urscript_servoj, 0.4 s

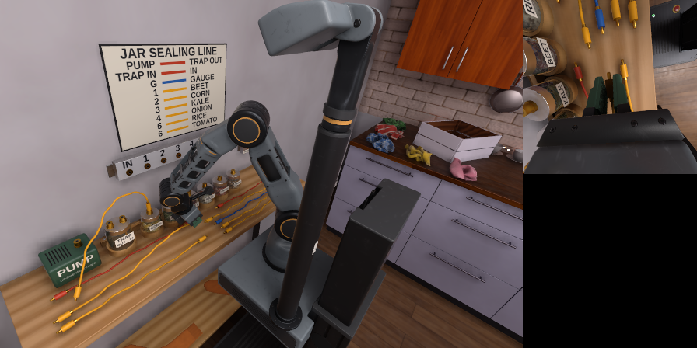R joints -33 23 122 -29 53 -32, 382 126 94, 2 -44 -90, -100 4 -5, 13. Torso joints 541. Base. Camera -214 551 757, 51 -68 -53, -76 -65 10
servoj([-0.5815, 0.4079, 2.1234, -0.5010, 0.9191, -0.5647])
rq_move(219)
set_torso([0.541])
set_base([0.000, 0.000, 0.0000])

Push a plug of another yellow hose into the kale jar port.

servoj([-0.4538, 0.2386, 2.1748, -0.2324, 0.7638, -0.8399])
rq_move(254)
set_base([0.000, 0.000, -0.0002])
